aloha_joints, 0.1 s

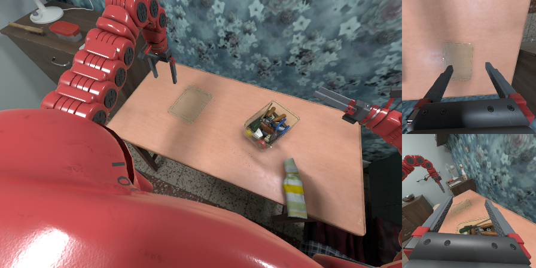R joints 85 28 -33 -2 -101 28 -74, 671 -192 302, 38 92 -10, 82 -38 -42, 80. L joints 78 34 -35 5 13 -37 -3, 603 381 223, 0 0 -100, 0 100 0, 80. Torso joints 624. Camera 145 25 733, 45 19 -87, 38 -92 0
[1.361, 0.597, -0.613, 0.079, 0.222, -0.650, -0.057, 1.00, 1.486, 0.487, -0.578, -0.030, -1.757, 0.493, -1.293, 1.00, 0.624]

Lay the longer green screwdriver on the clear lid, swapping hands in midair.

[1.360, 0.596, -0.612, 0.079, 0.221, -0.651, -0.057, 1.00, 1.556, 0.467, -0.626, -0.022, -1.836, 0.469, -1.242, 1.00, 0.624]
